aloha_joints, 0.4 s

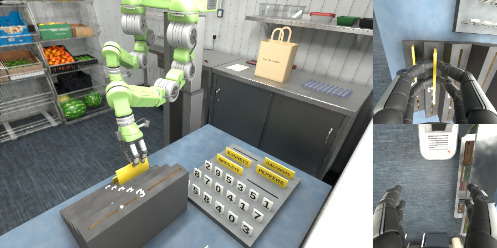R joints -33 -57 94 81 105 165 47, 314 -48 162, 0 0 -100, 0 100 0, 126, tips 18 -74 147, 18 74 147, -18 74 147, -18 -74 147. L joints 18 -7 67 53 33 -135 -62, 501 409 130, 1 30 -95, -3 95 30, 0, tips 18 7 146, 18 -9 146, -18 -9 146, -18 8 146. Torso joints 768. Base. Camera 819 969 678, -61 -60 -52, -72 70 4
[0.314, -0.121, 1.169, 0.923, 0.576, -2.353, -1.078, 0.00, 0.018, 0.007, 0.146, 0.018, -0.009, 0.146, -0.018, -0.009, 0.146, -0.018, 0.008, 0.146, -0.569, -0.990, 1.638, 1.422, 1.829, 2.879, 0.827, 1.00, 0.018, -0.074, 0.147, 0.018, 0.074, 0.147, -0.018, 0.074, 0.147, -0.018, -0.074, 0.147, 0.768, 0.000, 0.000, 0.000]

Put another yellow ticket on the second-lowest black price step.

[0.314, -0.124, 1.147, 0.941, 0.551, -2.323, -1.104, 0.00, 0.018, -0.008, 0.137, 0.018, 0.015, 0.132, -0.018, 0.015, 0.132, -0.018, -0.016, 0.132, -0.568, -0.989, 1.638, 1.419, 1.829, 2.879, 0.827, 1.00, 0.018, -0.074, 0.147, 0.018, 0.074, 0.147, -0.018, 0.074, 0.147, -0.018, -0.074, 0.147, 0.768, 0.000, 0.000, 0.000]
